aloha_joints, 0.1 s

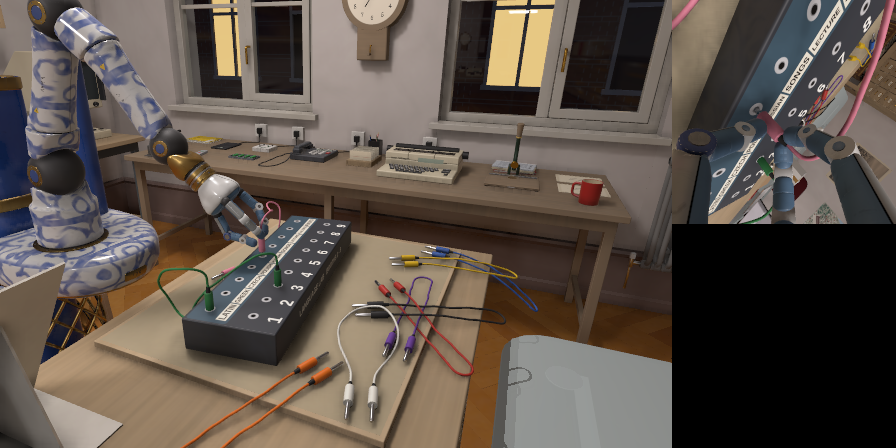R joints -4 11 8 135 -11 -13 6, 544 114 125, 71 21 -68, 65 19 74, 13, tips 0 -27 146, 8 3 146, -7 4 146. Torso joints 507. Base. Camera 1095 -556 478, -45 82 -36, 87 49 1
[-0.067, 0.192, 0.140, 2.349, -0.196, -0.227, 0.113, 0.09, 0.000, -0.027, 0.146, 0.008, 0.003, 0.146, -0.007, 0.004, 0.146, 0.507, 0.000, 0.000, 0.000]

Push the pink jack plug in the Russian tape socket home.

[-0.081, 0.216, 0.126, 2.350, -0.179, -0.248, 0.096, 0.12, 0.000, -0.027, 0.146, -0.006, 0.001, 0.138, 0.006, 0.000, 0.138, 0.506, 0.000, 0.000, 0.000]
